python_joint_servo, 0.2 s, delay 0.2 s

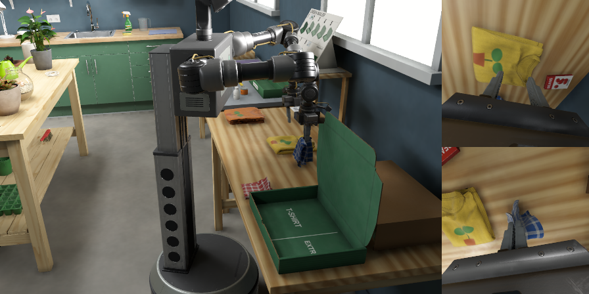R joints 95 -9 -110 84 -70 7 -17, 478 51 947, 0 0 -100, 36 -93 0, 3. L joints 100 45 -119 129 -61 -12 99, 422 264 949, 10 -11 -99, 94 34 5, 50. Torso joints 799. Base. Camera 459 -1657 1658, -19 89 -41, 98 20 -2
right.servo_j([1.664, -0.163, -1.922, 1.460, -1.214, 0.128, -0.304])
right.gripper.move(0.003)
left.servo_j([1.749, 0.785, -2.075, 2.250, -1.069, -0.210, 1.731])
left.gripper.move(0.050)
torso.move(0.799)
base.move(0.000, 0.000, 0.000)

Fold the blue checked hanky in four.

right.servo_j([1.699, -0.162, -1.920, 1.542, -1.202, 0.140, -0.210])
right.gripper.move(0.000)
left.servo_j([1.755, 0.785, -2.073, 2.251, -1.072, -0.204, 1.734])
torso.move(0.798)
